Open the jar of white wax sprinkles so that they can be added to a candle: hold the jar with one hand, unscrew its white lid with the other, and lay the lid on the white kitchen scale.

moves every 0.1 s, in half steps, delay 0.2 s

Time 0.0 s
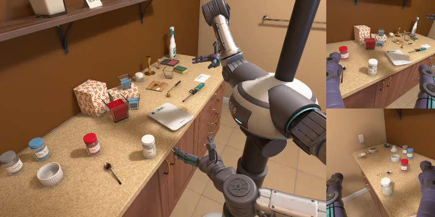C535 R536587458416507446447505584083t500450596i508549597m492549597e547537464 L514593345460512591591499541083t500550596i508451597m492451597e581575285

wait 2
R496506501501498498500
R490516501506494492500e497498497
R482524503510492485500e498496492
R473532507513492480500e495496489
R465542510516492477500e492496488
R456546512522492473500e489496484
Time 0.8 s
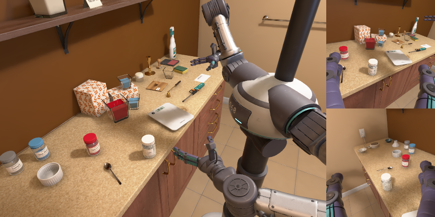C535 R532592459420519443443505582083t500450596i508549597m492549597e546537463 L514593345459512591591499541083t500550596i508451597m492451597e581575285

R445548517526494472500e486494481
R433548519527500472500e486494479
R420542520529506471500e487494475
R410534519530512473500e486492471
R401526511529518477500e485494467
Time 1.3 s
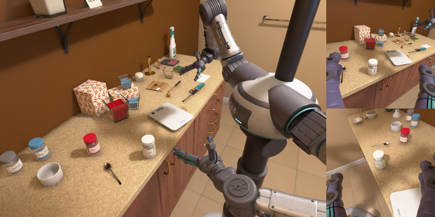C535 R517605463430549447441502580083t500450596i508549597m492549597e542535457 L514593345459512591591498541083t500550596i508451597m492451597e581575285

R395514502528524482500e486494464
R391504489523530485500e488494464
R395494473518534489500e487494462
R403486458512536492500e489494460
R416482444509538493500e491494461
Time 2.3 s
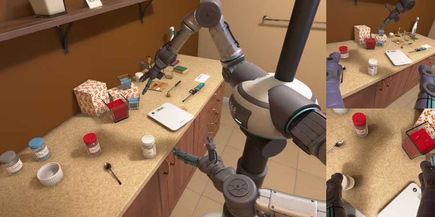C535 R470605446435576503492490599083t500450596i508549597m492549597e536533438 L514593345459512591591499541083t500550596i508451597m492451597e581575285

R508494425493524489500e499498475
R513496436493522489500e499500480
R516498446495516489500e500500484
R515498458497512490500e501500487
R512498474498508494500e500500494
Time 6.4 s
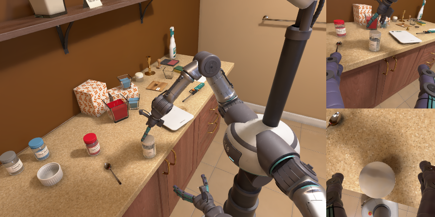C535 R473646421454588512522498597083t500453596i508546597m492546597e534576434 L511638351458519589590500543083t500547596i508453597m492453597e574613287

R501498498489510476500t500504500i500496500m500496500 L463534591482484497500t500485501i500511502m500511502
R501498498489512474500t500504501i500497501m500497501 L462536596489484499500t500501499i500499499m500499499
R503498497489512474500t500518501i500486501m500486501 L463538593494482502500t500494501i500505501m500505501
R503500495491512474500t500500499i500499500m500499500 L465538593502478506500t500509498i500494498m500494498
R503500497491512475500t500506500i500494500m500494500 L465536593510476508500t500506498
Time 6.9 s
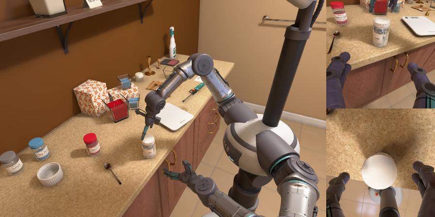C535 R474645420475597507532502595070t500459597i508540598m492540598e529581440 L501647376448534578584503554067t500539598i508460599m492460599e549618298

R501498498492510479500t500492499i500506499m500506499 L468536586517478510500
R501498498495508483500t500495499 L471534576520480513500
R501500498496506485500i500505499m500505499 L478528562520484513500
R502500499497504488500 L486520545518488512500
R502498499498504494500 L492512525
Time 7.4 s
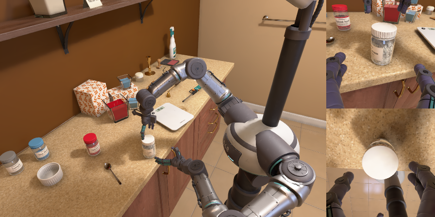C535 R474645419496600501541501591067t500461596i508539597m492539597e524585441 L492657399431519570571502570078t500545596i508455597m492455597e536646317

R502498499499502498500 L498504507502498501500
hold
hold
L491512511501500502500t500499500i500501500m500501500
L477524523504500505500
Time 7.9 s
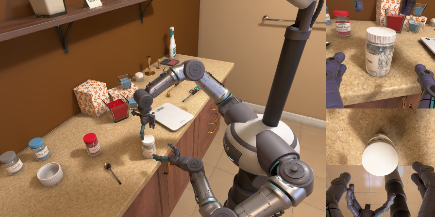C535 R475645419500600500543500590070t500459596i508540597m492540597e523586441 L490659404428512568568500573079t500546596i508455597m492455597e536651321

L465528532506500507500
R500500500 L459530538506500507500
L455528541505502505500
L456524543503500503500
L459518540503500503500
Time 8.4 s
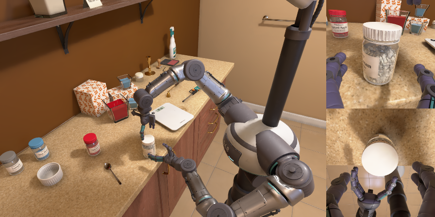C535 R475645419500600500543500590070t500459596i508540597m492540597e523586441 L482665411427506568568500573077t500545596i508456597m492456597e537659334

L464512535t500499500
L470506527t500496500i500504500m500504500
L479502520t500496500
L489502511
L497500503t500491501i500506501m500506501
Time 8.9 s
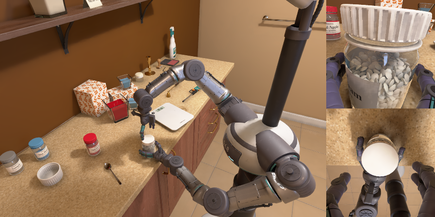C535 R475645419500600500543500590070t500459596i508540597m492540597e523586441 L471669422428504569569500573071t500541596i508459597m492459597e538661349

Lt500501500i500499500m500499500
Lt500499499i500502499m500502499
Lt500500499i500502499m500502499
Lt500497499
Lt500496500i500504500m500504500
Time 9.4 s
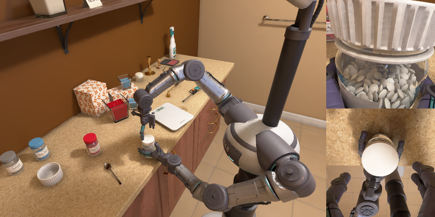C535 R475645419500600500543500590070t500459596i508540597m492540597e523586441 L471669422427504569569500573063t500538596i508463597m492463597e538661350

Li500505500m500505500
Lt500497500
Li500505500m500505500
Lt500498500i500505500m500505500
Lt500497500i500505500m500505500
Lt500497500i500505500m500505500
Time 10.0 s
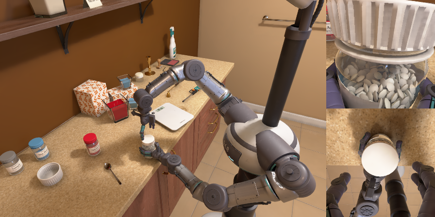C535 R475645419500600500543500590070t500459596i508540597m492540597e523586441 L471669422427504569569500573051t500533596i508471597m492471597e538661350

Lt500496500i500505500m500505500
Li500505500m500505500
Lt500501500i500501500m500505500
Lt500489499i500509499m500509499
Lt500472492i500520494m500519494
Lt500460481i500529488m500529488
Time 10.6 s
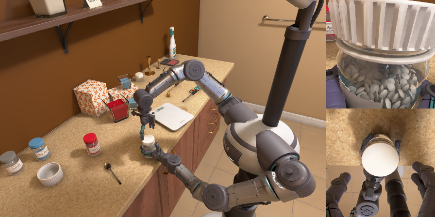C535 R475645419500600500543500590070t500459596i508540597m492540597e523586441 L471669422427504569569500573043t500530596i508476597m492477597e538661350

Lt500464482i500529488m500529488
Lt500467484
hold
Li500527489
hold
R502502499t500501500i500499500m500499500
R502514499
R502528499
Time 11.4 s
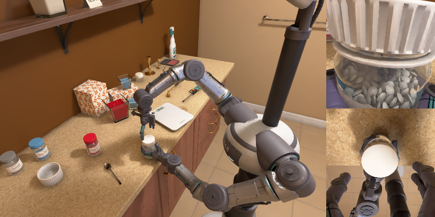C535 R475645419500600500543500590069t500460596i508540597m492540597e523586441 L471669422427503569569500573034t500524594i508479595m492479596e538661350

R501534498
R501534498t500501500i500499500m500499500e488512503
R502530499t500503500i500498500m500498500
R500522500t500515501i500488501m500488501
R500512500t500502500i500498500m500498500
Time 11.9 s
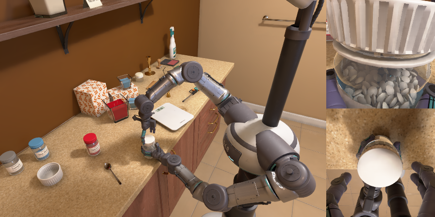C535 R475653418500600500543500590067t500461596i508539597m492539597e521588441 L471669422427503569569500573034t500524594i508479595m492479596e538661350

Rt500509500i500492500m500492500
Rt500495499i500503499m500503499
Rt500494500i500500499m500500499
Rt500494500i500498500m500498500
Rt500497500i500495500m500495500
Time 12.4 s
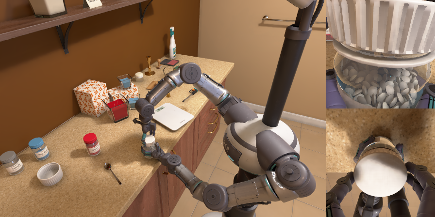C535 R475656418500600500543500590060t500463596i508533597m492533597e520589441 L471669422427504569569500573034t500524594i508479595m492479596e538661350

Ri500495500m500495500
Ri500495500m500495500
Rt500502500i500499500m500499500
Rt500520499i500488499m500488499
Rt500536492i500476495m500476495
Rt500543482i500467489m500467489
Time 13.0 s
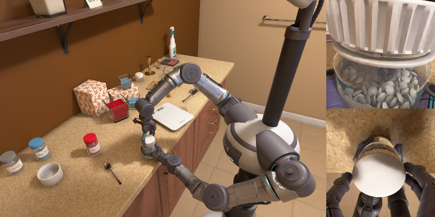C535 R475656418500600500543500590053t500465596i508529597m492529597e520589441 L471669422427503569569500573034t500524594i508479595m492479596e538661350

Rt500540483
R500500500500498500500t500541482i500465487m500465487
R500498500500482500500t500540482
R500498500500466500500
R500498500500448500500i500464487
R502498499498432501500
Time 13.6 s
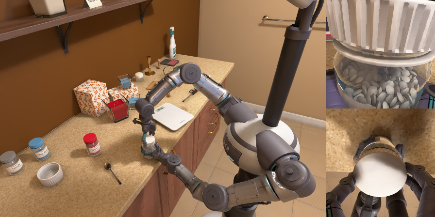C535 R475656418500600500534500594048t500469596i508529597m492528597e520589441 L471669422427504568569500573034t500524594i508479595m492479596e538661350

R502498499498414501500e495514526
R500498500500400500500
R500498500500394500500
R500498500498394501500
R502498499498394501500e494518524
